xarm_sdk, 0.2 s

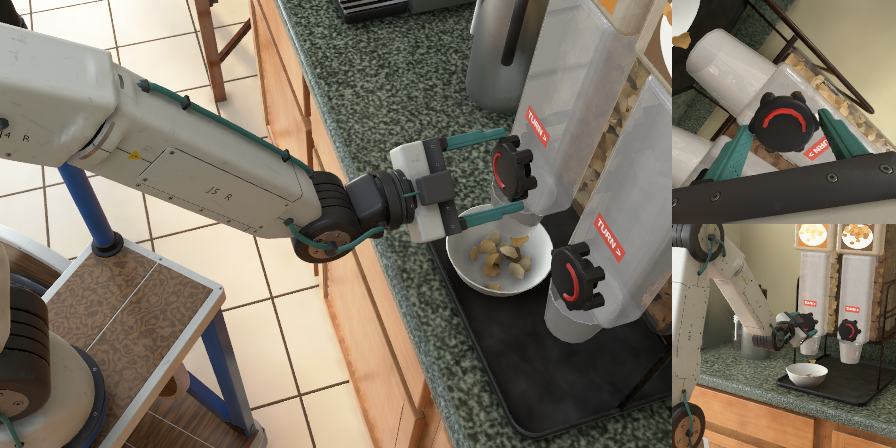R 684 407 1144, 70 71 0, -58 58 58, 76. Camera 762 -145 1773, -28 51 -81, 88 47 -1
arm.set_servo_cartesian([683.5, 406.9, 1144.4, 90.2, 54.7, 135.4])
arm.set_gripper_position(591)

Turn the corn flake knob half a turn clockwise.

arm.set_servo_cartesian([683.5, 407.1, 1145.3, 90.2, 46.6, 135.4])
arm.set_gripper_position(691)
